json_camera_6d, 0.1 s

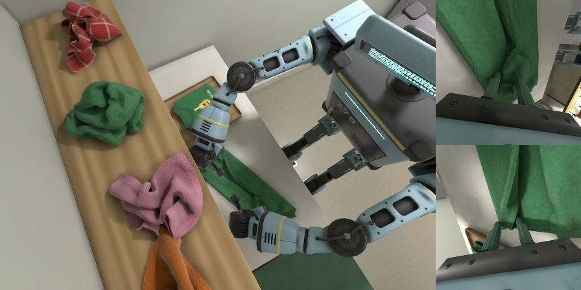R 3 34 1068, 33 -4 94, -57 79 23, 33. L 168 267 980, 47 3 88, 81 -41 -42, 33. Base. Camera 1044, 0 -35 -94
{"right": {"position": [0.003, 0.034, 1.068], "rotation": [0.752, 0.615, -0.238, -0.571, 0.788, 0.233], "gripper": 0.033}, "left": {"position": [0.168, 0.267, 0.980], "rotation": [-0.346, -0.912, 0.220, 0.810, -0.409, -0.421], "gripper": 0.033}, "base": [0.000, 0.000, 0.000]}

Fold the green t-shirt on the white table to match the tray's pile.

{"right": {"position": [-0.001, 0.035, 1.059], "rotation": [0.752, 0.614, -0.238, -0.576, 0.789, 0.214], "gripper": 0.039}, "left": {"position": [0.164, 0.268, 0.970], "rotation": [-0.353, -0.907, 0.229, 0.814, -0.419, -0.403], "gripper": 0.038}, "base": [0.000, 0.000, 0.000]}
